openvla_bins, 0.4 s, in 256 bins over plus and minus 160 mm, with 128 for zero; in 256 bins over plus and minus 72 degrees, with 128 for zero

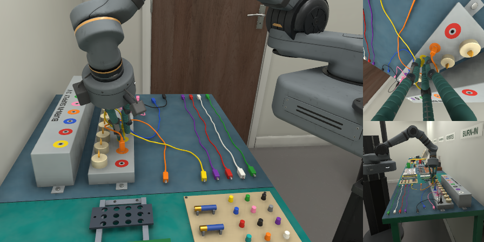R -150 25 731, -2 62 78, -4 78 -62, 15. Base. Camera 415, 6 -90 -44

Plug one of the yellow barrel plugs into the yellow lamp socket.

128 139 134 128 128 128 0 128 128 128
